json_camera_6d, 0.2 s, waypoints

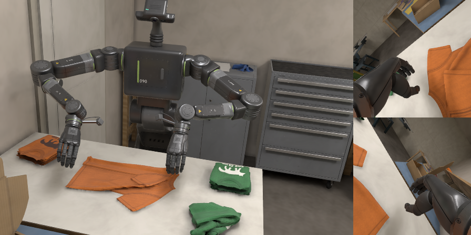R -411 175 1370, -21 98 5, 28 11 -95, 40, tips 15 19 124, 21 74 125, 4 74 125, -12 75 121, -28 76 109. L -19 199 1410, -7 93 37, 21 -35 91, 41, tips 15 -19 125, 21 -75 126, 4 -75 125, -12 -75 122, -28 -77 109. Base. Camera 1590, 7 -93 -37
{"right": {"position": [-0.411, 0.175, 1.370], "rotation": [0.937, 0.189, 0.294, 0.278, 0.108, -0.955], "gripper": 0.040, "thumb": [0.015, 0.019, 0.124], "index": [0.021, 0.074, 0.125], "middle": [0.004, 0.074, 0.125], "ring": [-0.012, 0.075, 0.121], "little": [-0.028, 0.076, 0.109]}, "left": {"position": [-0.019, 0.199, 1.410], "rotation": [-0.975, -0.145, 0.168, 0.210, -0.349, 0.913], "gripper": 0.041, "thumb": [0.015, -0.019, 0.125], "index": [0.021, -0.075, 0.126], "middle": [0.004, -0.075, 0.125], "ring": [-0.012, -0.075, 0.122], "little": [-0.028, -0.077, 0.109]}, "base": [0.000, 0.000, 0.000]}

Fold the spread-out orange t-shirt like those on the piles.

{"right": {"position": [-0.419, 0.186, 1.390], "rotation": [0.984, 0.140, 0.109, 0.077, 0.216, -0.973], "gripper": 0.040, "thumb": [0.015, 0.020, 0.124], "index": [0.021, 0.074, 0.125], "middle": [0.004, 0.075, 0.126], "ring": [-0.013, 0.074, 0.122], "little": [-0.028, 0.076, 0.109]}, "left": {"position": [-0.019, 0.198, 1.410], "rotation": [-0.975, -0.145, 0.168, 0.210, -0.349, 0.913], "gripper": 0.041, "thumb": [0.015, -0.019, 0.124], "index": [0.021, -0.075, 0.125], "middle": [0.004, -0.074, 0.125], "ring": [-0.013, -0.074, 0.122], "little": [-0.028, -0.077, 0.109]}, "base": [0.000, 0.000, 0.000]}
